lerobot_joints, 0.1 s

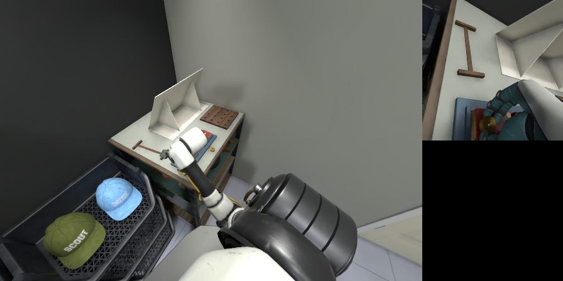R joints 9 6 126 -2 -97 12, 439 -279 66, 1 0 -100, 98 -21 1, 16, tips 16 31 124, 25 63 126, 6 61 125, -10 41 57, -22 41 51. Torso joints 378. Base. Head -46 45. Camera 63 -71 603, 48 -50 -72, -72 -70 1
{"j1.pos": 9.0, "j2.pos": 6.2, "j3.pos": 125.8, "j4.pos": -2.5, "j5.pos": -97.0, "j6.pos": 12.3, "grip.pos": 17, "thumb_x.pos": 15.6, "thumb_y.pos": 31.1, "thumb_z.pos": 123.7, "index_x.pos": 24.5, "index_y.pos": 63.0, "index_z.pos": 125.6, "middle_x.pos": 6.2, "middle_y.pos": 61.5, "middle_z.pos": 125.1, "ring_x.pos": -9.8, "ring_y.pos": 41.2, "ring_z.pos": 56.9, "little_x.pos": -21.8, "little_y.pos": 41.4, "little_z.pos": 51.3, "t1.pos": 378.5, "forward.pos": 0.0, "left.pos": 0.0, "turn_left.pos": 0.0, "pan.pos": -45.8, "tilt.pos": 44.6}

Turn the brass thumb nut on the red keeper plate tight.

{"j1.pos": 8.0, "j2.pos": 13.6, "j3.pos": 127.1, "j4.pos": 10.6, "j5.pos": -95.9, "j6.pos": 8.4, "grip.pos": 21, "thumb_x.pos": 15.7, "thumb_y.pos": 28.1, "thumb_z.pos": 123.7, "index_x.pos": 24.6, "index_y.pos": 66.1, "index_z.pos": 125.7, "middle_x.pos": 6.2, "middle_y.pos": 64.4, "middle_z.pos": 125.1, "ring_x.pos": -9.9, "ring_y.pos": 41.0, "ring_z.pos": 56.9, "little_x.pos": -21.7, "little_y.pos": 40.6, "little_z.pos": 52.5, "t1.pos": 378.5, "forward.pos": 0.0, "left.pos": -0.1, "turn_left.pos": 0.0, "pan.pos": -45.8, "tilt.pos": 44.7}
